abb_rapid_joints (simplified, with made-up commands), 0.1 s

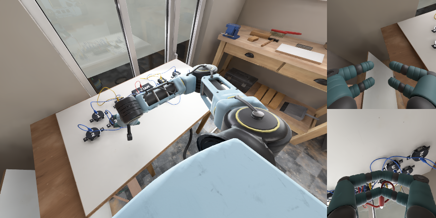R joints 73 42 -87 129 46 -86 22, 441 -89 125, 49 4 -87, 37 90 25, 0, tips 19 -3 108, 19 6 108, -19 6 106, -19 -6 107. L joints -27 43 33 135 46 -65 86, 459 394 181, 78 0 -62, -18 -96 -23, 26, tips 19 21 109, 19 -21 109, -19 -21 109, -19 21 109. Torso joints 694. Base. Head -40 52. Camera 110 -47 587, 47 -39 -79, -64 -77 0
T_ROB_R: MoveAbsJ [73.4,42.5,-87.3,128.6,46.2,-86.4,22.1], v10, fine, tool0;
T_ROB_R: g_MoveTo 0.0;
T_ROB_R: Set_thumb [18.6,-3.4,108.0];
T_ROB_R: Set_index [18.6,5.8,107.7];
T_ROB_R: Set_middle [-18.6,5.9,106.4];
T_ROB_R: Set_ring [-18.6,-6.0,106.6];
T_ROB_L: MoveAbsJ [-27.0,43.0,33.1,135.5,45.8,-65.0,86.1], v10, fine, tool0;
T_ROB_L: g_MoveTo 25.9;
T_ROB_L: Set_thumb [18.6,20.9,109.0];
T_ROB_L: Set_index [18.6,-21.2,109.2];
T_ROB_L: Set_middle [-18.6,-21.0,109.2];
T_ROB_L: Set_ring [-18.6,20.8,109.1];
Set_torso [693.6];
Set_base [0.0,0.0,0.0];
Set_head [-39.9,52.1];

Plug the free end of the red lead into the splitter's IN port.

T_ROB_R: MoveAbsJ [76.9,48.3,-93.1,130.6,39.9,-80.9,0.8], v300, fine, tool0;
T_ROB_R: Set_thumb [18.6,8.5,97.1];
T_ROB_R: Set_index [18.6,-12.1,90.7];
T_ROB_R: Set_middle [-18.6,-9.0,92.2];
T_ROB_R: Set_ring [-18.6,8.9,92.4];
T_ROB_L: MoveAbsJ [-27.0,43.1,33.1,135.5,45.7,-65.1,86.2], v10, fine, tool0;
T_ROB_L: g_MoveTo 26.2;
T_ROB_L: Set_thumb [18.6,21.1,109.0];
T_ROB_L: Set_index [18.6,-20.4,109.4];
T_ROB_L: Set_middle [-18.6,-20.7,109.0];
T_ROB_L: Set_ring [-18.6,20.1,109.1];
